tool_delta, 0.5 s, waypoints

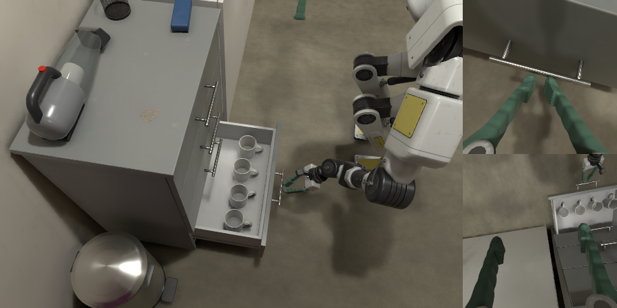R 212 696 936, 2 100 -1, -18 0 -98, 124. L 227 1352 591, -60 80 4, 6 0 100, 14. Camera 1521, -1 87 49, 100 1 0

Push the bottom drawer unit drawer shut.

R500500500 L573509555500507500501
